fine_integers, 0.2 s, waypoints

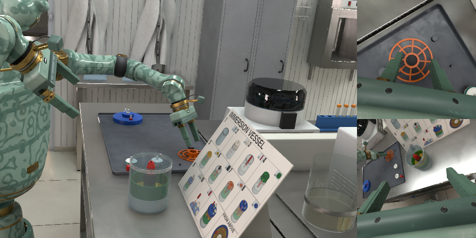R 419 -226 1241, 48 59 -65, 44 -80 -40, 110. L 577 378 948, 47 -11 -87, -24 -97 -1, 52. Base. Camera 900 -1082 1522, -24 92 -31, 96 28 9
41896,-22618,124086,-24129,-4040,-8400,11000,57666,37785,94808,29687,-3647,7688,5213,0,0,0

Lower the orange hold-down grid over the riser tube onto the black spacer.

41910,-22631,124069,-24127,-4042,-8403,11000,57747,38100,93554,29722,-3517,7691,5213,-2,-3,0
